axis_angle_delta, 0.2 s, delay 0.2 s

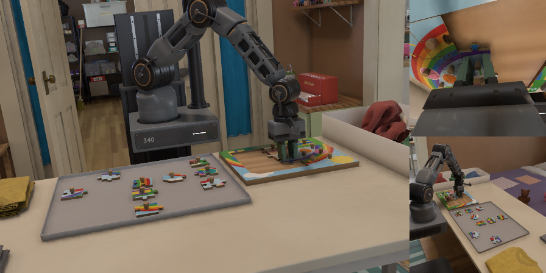R 441 338 30, 0 0 -100, 4 -100 0, 22. Base. Camera 1554 -85 424, -95 16 -26, 19 98 -9

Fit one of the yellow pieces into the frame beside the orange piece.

position: 0.0 -0.3 1.3; rotation: -0.26 -0.95 -0.20 0.1; gripper: 2.7
base: 0.0 0.0 0.0
